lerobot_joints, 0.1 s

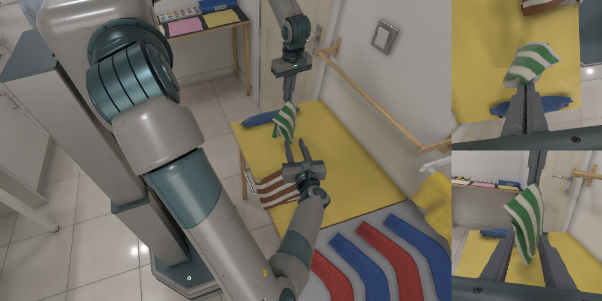R joints 14 45 -53 98 140 -30 -109, 479 -76 938, 27 95 -17, 96 -27 1, 40. L joints 94 23 -119 109 83 -63 -3, 526 85 1012, 0 0 -100, -100 1 0, 2. Torso joints 906. Base. Camera 132 -585 1641, 12 63 -77, 95 -30 -9
{"right_j1.pos": 14.0, "right_j2.pos": 44.6, "right_j3.pos": -53.3, "right_j4.pos": 97.7, "right_j5.pos": 140.3, "right_j6.pos": -30.4, "right_j7.pos": -109.2, "right_grip.pos": 31, "left_j1.pos": 93.5, "left_j2.pos": 23.1, "left_j3.pos": -119.2, "left_j4.pos": 109.5, "left_j5.pos": 83.4, "left_j6.pos": -62.7, "left_j7.pos": -3.5, "left_grip.pos": 2, "t1.pos": 906.1, "forward.pos": 0.0, "left.pos": 0.0, "turn_left.pos": 0.0}

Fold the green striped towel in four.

{"right_j1.pos": 14.0, "right_j2.pos": 44.6, "right_j3.pos": -53.4, "right_j4.pos": 97.7, "right_j5.pos": 140.4, "right_j6.pos": -30.4, "right_j7.pos": -109.2, "right_grip.pos": 31, "left_j1.pos": 93.6, "left_j2.pos": 22.7, "left_j3.pos": -119.3, "left_j4.pos": 109.4, "left_j5.pos": 83.6, "left_j6.pos": -63.1, "left_j7.pos": -3.3, "left_grip.pos": 3, "t1.pos": 906.1, "forward.pos": 0.0, "left.pos": 0.0, "turn_left.pos": 0.0}
